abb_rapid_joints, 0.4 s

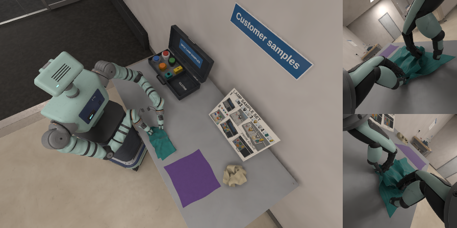R joints 38 -1 -68 94 39 -135 151, 364 85 23, 12 11 -99, 90 -42 6, 31, tips 12 18 104, 18 61 105, 3 61 105. L joints 16 39 -27 105 80 -58 -6, 425 139 14, 2 -26 -96, -62 75 -22, 0, tips 14 -35 102, 18 -47 104, 3 -48 104. Torso joints 296. Base. Camera 696 -250 1207, -18 40 -90, 93 37 -2
T_ROB_R: MoveAbsJ [38.4,-1.0,-67.9,94.3,38.9,-134.6,151.3], vmax, fine, tool0;
T_ROB_R: g_MoveTo 30.9;
T_ROB_R: Set_thumb [12.4,17.7,104.3];
T_ROB_R: Set_index [17.8,61.2,105.1];
T_ROB_R: Set_middle [3.2,61.3,105.3];
T_ROB_L: MoveAbsJ [15.8,38.7,-27.0,104.7,79.8,-58.3,-6.2], vmax, fine, tool0;
T_ROB_L: g_MoveTo 0.0;
T_ROB_L: Set_thumb [14.0,-35.3,102.3];
T_ROB_L: Set_index [18.0,-46.5,104.2];
T_ROB_L: Set_middle [3.2,-48.2,104.2];
Set_torso [295.7];
Set_base [0.0,0.0,0.0];

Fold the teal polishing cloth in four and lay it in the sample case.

T_ROB_R: MoveAbsJ [38.7,-0.9,-68.6,94.5,39.9,-135.1,152.5], vmax, fine, tool0;
T_ROB_R: g_MoveTo 50.1;
T_ROB_R: Set_thumb [12.4,7.8,104.4];
T_ROB_R: Set_index [17.8,71.1,105.2];
T_ROB_R: Set_middle [3.2,70.3,105.3];
T_ROB_L: Set_thumb [14.7,-45.0,98.4];
T_ROB_L: Set_index [16.8,-39.7,101.9];
T_ROB_L: Set_middle [3.4,-46.1,103.2];
Set_base [0.0,0.1,0.0];
